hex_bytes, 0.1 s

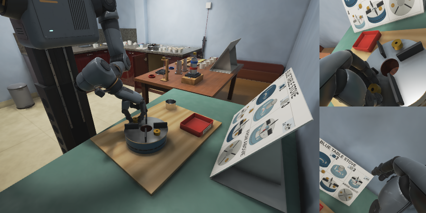R 70 -133 502, 0 100 0, 83 0 -56, 96, tips 17 -13 122, 29 106 123, 6 107 125, -18 107 121. L -101 338 528, 0 100 0, -97 0 -24, 15, tips 17 -31 123, 25 -63 124, 6 -63 125, -13 -42 57. Camera 424, 0 47 88, 100 1 0

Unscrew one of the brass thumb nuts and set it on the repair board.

7FF8008008008008010008008008008008008008008008008008008007FA8078028007FC7ACFCD7F387383380D7C08198007AB81F800800800
